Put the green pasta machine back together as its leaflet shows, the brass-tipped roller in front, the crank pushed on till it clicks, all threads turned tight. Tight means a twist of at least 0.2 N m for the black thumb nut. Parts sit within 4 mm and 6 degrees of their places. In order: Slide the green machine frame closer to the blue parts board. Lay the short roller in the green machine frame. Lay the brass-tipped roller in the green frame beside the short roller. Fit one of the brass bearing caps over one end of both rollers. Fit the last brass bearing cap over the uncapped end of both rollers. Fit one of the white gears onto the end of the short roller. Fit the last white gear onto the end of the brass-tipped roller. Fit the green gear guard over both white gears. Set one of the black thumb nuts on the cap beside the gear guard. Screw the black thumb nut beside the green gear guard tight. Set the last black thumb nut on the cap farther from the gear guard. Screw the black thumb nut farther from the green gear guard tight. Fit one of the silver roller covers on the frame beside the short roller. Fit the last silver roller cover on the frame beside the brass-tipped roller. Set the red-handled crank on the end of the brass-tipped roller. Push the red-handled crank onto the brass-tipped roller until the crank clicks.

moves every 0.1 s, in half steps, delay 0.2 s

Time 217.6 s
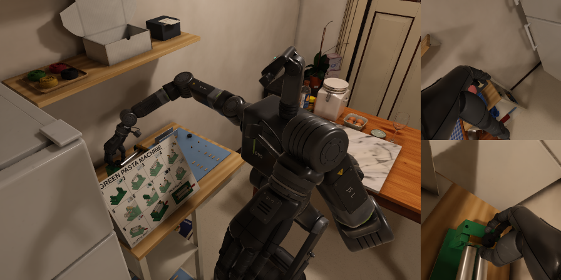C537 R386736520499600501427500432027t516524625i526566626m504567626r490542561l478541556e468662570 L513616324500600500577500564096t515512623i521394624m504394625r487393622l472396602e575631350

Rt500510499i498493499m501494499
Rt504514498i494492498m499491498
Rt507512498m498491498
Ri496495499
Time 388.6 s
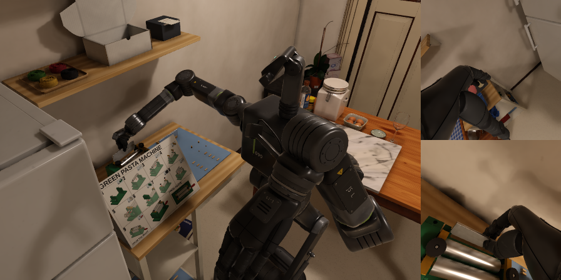C537 R387734542494600502421494561000t515539625i524552626m507554625r490543556l478542551e470661572 L513616325500600500577500564096t515512623i521394624m504394625r487393622l472396602e575631350

R502508499
R502510499
R504510498
R504508498
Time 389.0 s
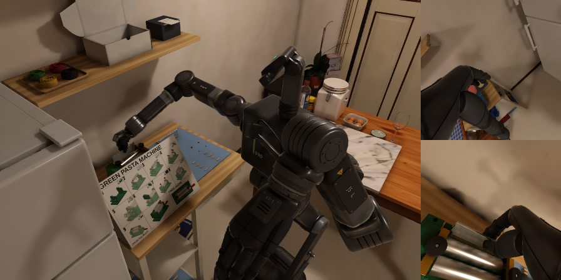C537 R387736543494600503421494561000t515540625i524553626m506555625r490543556l478542551e469661571 L513616325500600500577500564096t515512623i521394624m504394625r487393622l472396602e575631350

R502508499
R502508499
R502508499
R503508501
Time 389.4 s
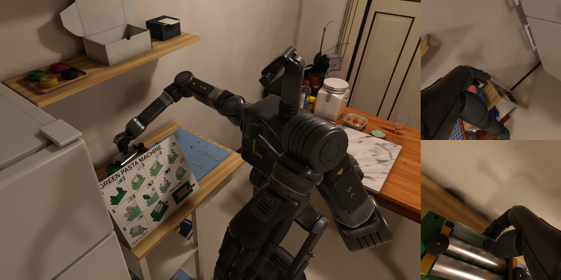C537 R387739542494600503421494561000t515540625i524553626m506555625r490543556l478542551e469662571 L513616325500600500577500564096t515512623i521394624m504394625r487393622l472396602e575631350

R503508501
R502510499
R502510499
R502506499
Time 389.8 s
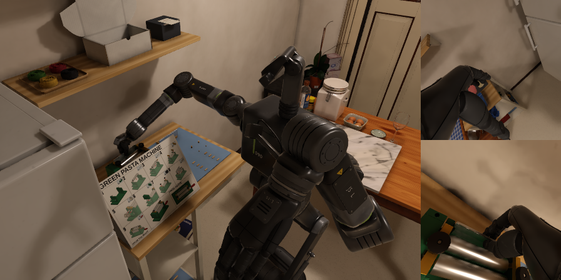C537 R388741542494600503421494561000t515540625i524553626m506555625r490543556l478542551e468662571 L513616325500600500577500564096t515512623i521394624m504394625r487393622l472396602e575631350

R502496499
hold
hold
hold
